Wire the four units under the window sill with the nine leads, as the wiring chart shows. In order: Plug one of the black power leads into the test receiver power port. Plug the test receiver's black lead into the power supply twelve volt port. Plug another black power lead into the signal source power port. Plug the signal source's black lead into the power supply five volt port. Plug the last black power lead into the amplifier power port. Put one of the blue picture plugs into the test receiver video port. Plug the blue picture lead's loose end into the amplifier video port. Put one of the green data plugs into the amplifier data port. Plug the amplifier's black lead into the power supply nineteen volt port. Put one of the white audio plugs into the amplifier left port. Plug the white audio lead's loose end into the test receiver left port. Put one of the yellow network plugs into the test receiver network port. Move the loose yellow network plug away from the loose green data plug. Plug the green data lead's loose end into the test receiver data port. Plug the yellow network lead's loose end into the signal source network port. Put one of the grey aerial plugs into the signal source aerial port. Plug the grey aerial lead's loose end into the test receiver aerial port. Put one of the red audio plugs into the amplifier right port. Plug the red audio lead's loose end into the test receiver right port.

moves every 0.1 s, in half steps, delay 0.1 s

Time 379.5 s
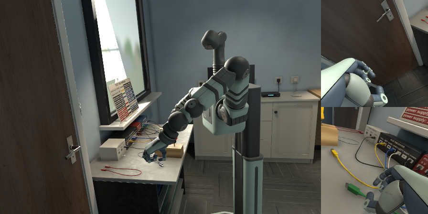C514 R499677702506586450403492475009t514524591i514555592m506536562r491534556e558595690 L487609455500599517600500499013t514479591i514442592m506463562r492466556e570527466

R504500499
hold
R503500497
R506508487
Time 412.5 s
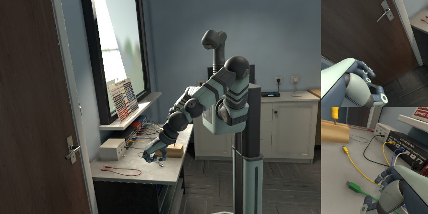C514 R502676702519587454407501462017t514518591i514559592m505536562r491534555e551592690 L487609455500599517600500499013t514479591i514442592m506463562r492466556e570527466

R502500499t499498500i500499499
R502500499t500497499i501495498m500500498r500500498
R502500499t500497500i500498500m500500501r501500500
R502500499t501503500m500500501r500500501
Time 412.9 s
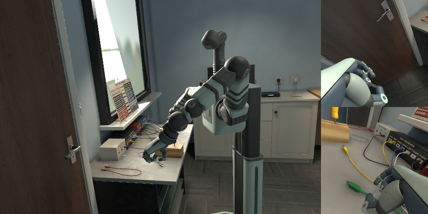C514 R502677702519587454407501462014t514519590i515555590m505536561r491534555e551593690 L487609455500599517600500499013t514479591i514442592m506463562r492466556e570527466

R502500499r500500501
R502502499t500501500
Rt500502499i501496499m500500499r500500499
Rt500501500i500499500m500501500r500500499
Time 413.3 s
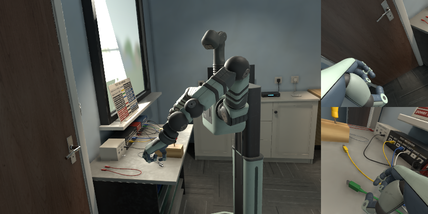C514 R502677702519587454407500462011t514522591i514555591m505536562r492534556e551593690 L487609455500599517600500499013t514479591i514442592m506463562r492466556e570527466

Rt500501500i500499500r499500500
R501498497t500501500i500502500m500500501r500500501
Rt500501500i500501500
hold
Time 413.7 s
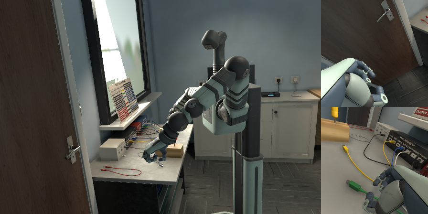C514 R502678702519587454407501462009t515524590i515554591m505537562r491534556e551593690 L487609455500599517600500499013t514479591i514442592m506463562r492466556e570527466

R503500497
R504506488
R506512478
R507514480
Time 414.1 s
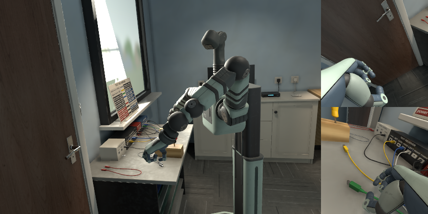C514 R502678701520587454407501462009t515524590i515555591m505536563r492534556e551593690 L487609455500599517600500499013t514479591i514442592m506463562r492466556e570527466

R507514486501498502500
R503514492
R504516494
R504516494
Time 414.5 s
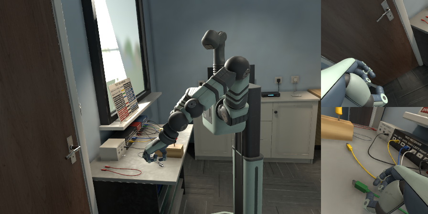C514 R503682698519587454408500461009t515524590i515555591m505536563r492534556e552595690 L487609455500599517600500499013t514479591i514442592m506463562r492466556e570527466

R504514494
hold
hold
hold
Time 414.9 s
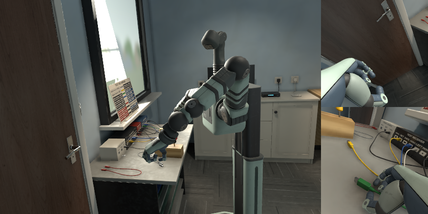C514 R504685697519587454408500461009t515524590i515555591m505536563r492534556e552597689 L487609455500599517600500499013t514479591i514442592m506463562r492466556e570527466

Rt500503500i500497500
Rt500505500i500495500
hold
Ri501495500
Ri501495500
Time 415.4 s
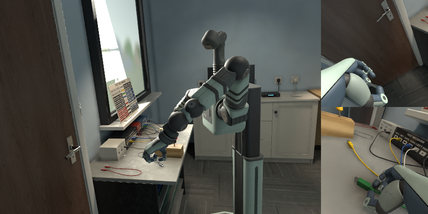C514 R504685697519587454408500461003t515528590i515551591m505536563r492534556e552597689 L487609455500599517600500499013t514479591i514442592m506463562r492466556e570527466

Rt500501500i501495500
Rt500502500i500495500
Rt500504500i500495500
Rt500499500i500499500
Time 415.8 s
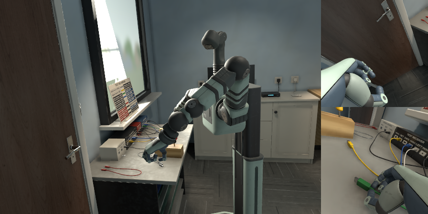C514 R503685697519587454408500461000t515530591i516545592m505536563r492534556e552597689 L487609455500599517600500499013t514479591i514442592m506463562r492466556e570527466

Rt500503498i500497498m500500499r500500499
Rt501505497i501495497m500500498r500500497
Rm500500497
Rm500500497
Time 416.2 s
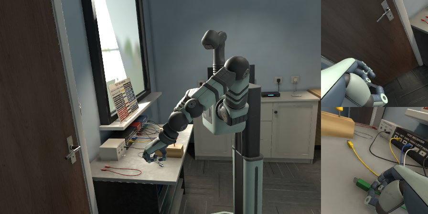C514 R504685697519587454408500461000t514530590i516545592m505536562r492534555e552597689 L487609455500599517600500499013t514479591i514442592m506463562r492466556e570527466

Rt501506497i501494497m500500497r500500498
Ri501495497m500500497r500500498
Rt501504498i501496498r500500498
Rt500503499i500497499m500500498r500501498
Rm500501499
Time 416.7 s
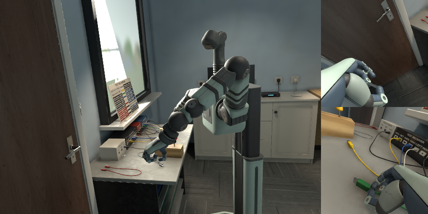C514 R503685697519587454408500461000t515530590i516544592m505536557r492534551e552597689 L487609455500599517600500499013t514479591i514442592m506463562r492466556e570527466

hold
Ri501497498
hold
hold
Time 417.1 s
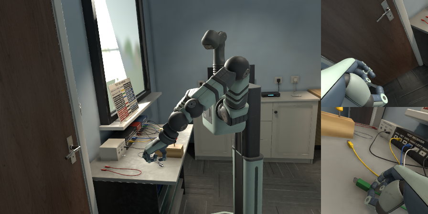C514 R504685697519587454408500461000t514530591i516544592m505537556r492535550e552597689 L487609455500599517600500499013t514479591i514442592m506463562r492466556e570527466

hold
hold
Ri500498499m500500501r500500501
Rt500500499i499502499m500499503r500499503
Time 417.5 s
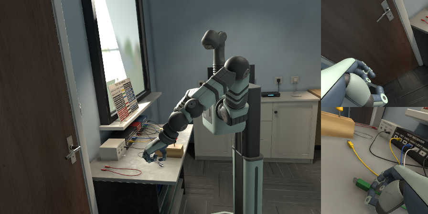C514 R504685697519587454408500461000t514530591i516544592m505537556r492535550e552597689 L487609455500599517600500499013t514479591i514442592m506463562r492466556e570527466

Rt500497500i499507500m500500505r500499504
Rt500496500i499508500m500500505r500499504
Rm500499503r500500503
Rm500500501
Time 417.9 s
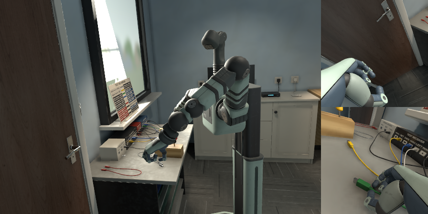C514 R504685697519587454408500461004t514527590i515551592m505537561r492534554e552597689 L487609455500599517600500499013t514479591i514442592m506463562r492466556e570527466

Rm500500501
hold
R501500497
R501502497
hold
